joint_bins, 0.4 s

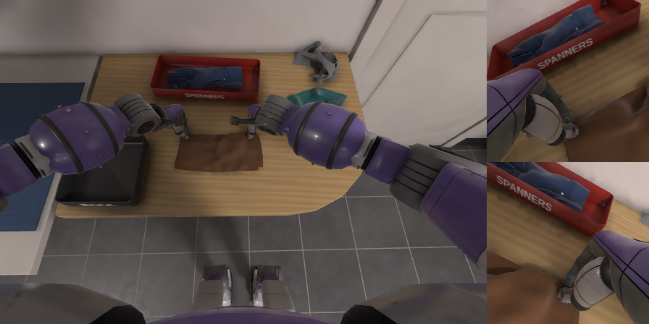R joints 49 22 -71 81 19 -56 70, 458 -20 21, -14 18 -97, 99 -2 -14, 0, tips 15 39 123, 16 54 125, 6 45 63, -10 43 56. L joints 47 43 -67 86 34 -43 54, 457 174 22, -15 -18 -97, -99 3 14, 0, tips 17 -40 124, 19 -54 125, 7 -45 63, -10 -43 55. Torso joints 517. Base. Head 0 66. Camera 89 0 639, 41 0 -91, 0 -100 0

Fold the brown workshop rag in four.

128 128 128 128 128 128 128 0 128 128 128 128 128 128 128 128 128 128 128 128 128 128 128 127 128 128 128 0 128 128 128 128 128 128 128 128 128 128 128 128 128 128 128 128 128 128
